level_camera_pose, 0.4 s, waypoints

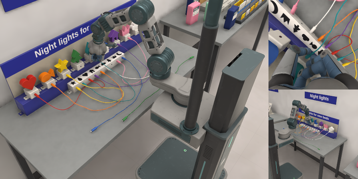R -234 946 1305, -18 97 18, -65 2 -76, 3, tips 0 -22 157, -16 0 128, 0 0 145, 22 0 96. Base. Camera 1056, 0 67 74, 100 0 0
R442737576482597518435502424003t500500500i500500500m500500500r500500500 B500500500

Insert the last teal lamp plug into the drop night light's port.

R440736577482597519435502424000t500512495i499500499m500490492r501500502
